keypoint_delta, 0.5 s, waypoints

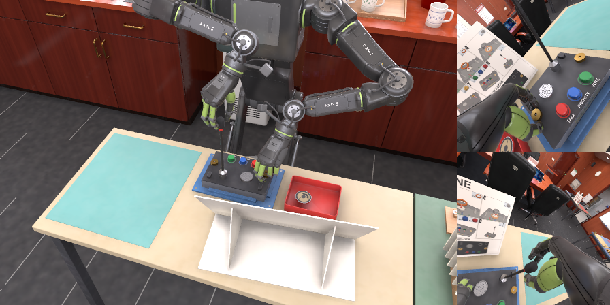R -37 708 864, 0 100 0, -77 0 -64, 29, tips 15 24 125, 24 69 126, 6 68 125, -10 40 63, -21 39 58. L 100 928 865, 0 100 0, 63 0 78, 31, tips 15 -24 125, 24 -70 125, 6 -70 125, -10 -40 66, -22 -39 60. Base. Camera 1789, -1 69 72, 100 2 0

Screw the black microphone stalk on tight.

R498500500452500518549500485t500500500i500500500m500501500r500500503l500500500 L500503500504499503498499496t500502500i500500500m500500501r500500500l500500500 B500500500
